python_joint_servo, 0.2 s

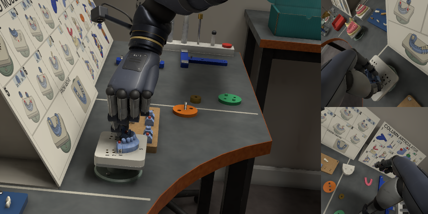R joints 119 11 -79 103 -95 100 -89, 439 49 311, 0 0 -100, 100 0 0, 96, tips 15 -12 123, 21 106 124, 4 106 125, -13 107 122, -28 104 102. L joints -56 134 37 98 81 -82 128, 540 403 75, -1 -2 -100, -14 -99 2, 6, tips 15 -31 125, 16 -60 126, 6 -44 65, -10 -42 57, -22 -41 52. Torso joints 640. Camera 361 1225 472, 13 -91 -39, -98 -17 9
right.servo_j([2.081, 0.200, -1.386, 1.805, -1.666, 1.754, -1.558])
right.gripper.move(0.096)
right.move_thumb(0.015, -0.012, 0.123)
right.move_index(0.021, 0.106, 0.124)
right.move_middle(0.004, 0.106, 0.125)
right.move_ring(-0.013, 0.107, 0.122)
right.move_little(-0.028, 0.104, 0.102)
left.servo_j([-0.971, 2.345, 0.641, 1.712, 1.409, -1.432, 2.230])
left.gripper.move(0.006)
left.move_thumb(0.015, -0.031, 0.125)
left.move_index(0.016, -0.060, 0.126)
left.move_middle(0.006, -0.044, 0.065)
left.move_ring(-0.010, -0.042, 0.057)
left.move_little(-0.022, -0.041, 0.052)
torso.move(0.640)

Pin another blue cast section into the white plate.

left.servo_j([-0.980, 2.347, 0.639, 1.711, 1.405, -1.425, 2.236])
left.gripper.move(0.000)
left.move_thumb(0.016, -0.038, 0.123)
left.move_index(0.017, -0.052, 0.124)
left.move_ring(-0.010, -0.041, 0.058)
left.move_little(-0.021, -0.041, 0.052)
